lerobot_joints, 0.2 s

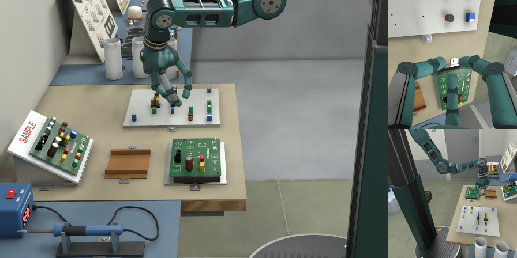R joints -25 18 77 -22 -88 -137, 421 131 96, -37 -5 -93, -86 38 33, 26, tips 0 -21 153, 18 11 153, -19 11 153. Torso joints 833. Base. Camera 115 1656 749, 15 -89 -43, -99 -16 -2
{"j1.pos": -24.8, "j2.pos": 18.2, "j3.pos": 77.1, "j4.pos": -21.7, "j5.pos": -87.8, "j6.pos": -137.5, "grip.pos": 17, "thumb_x.pos": 0.0, "thumb_y.pos": -21.1, "thumb_z.pos": 152.6, "index_x.pos": 18.2, "index_y.pos": 10.5, "index_z.pos": 152.9, "middle_x.pos": -18.6, "middle_y.pos": 10.7, "middle_z.pos": 152.7, "t1.pos": 833.0, "forward.pos": 0.0, "left.pos": 0.0, "turn_left.pos": 0.0}

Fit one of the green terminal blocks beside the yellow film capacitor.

{"j1.pos": -21.1, "j2.pos": 15.7, "j3.pos": 80.7, "j4.pos": -29.5, "j5.pos": -84.5, "j6.pos": -126.9, "grip.pos": 17, "thumb_x.pos": 0.0, "thumb_y.pos": -21.2, "thumb_z.pos": 152.6, "index_x.pos": 18.2, "index_y.pos": 10.8, "index_z.pos": 152.9, "middle_x.pos": -18.2, "middle_y.pos": 10.8, "middle_z.pos": 153.0, "t1.pos": 833.0, "forward.pos": 0.0, "left.pos": 0.0, "turn_left.pos": 0.0}
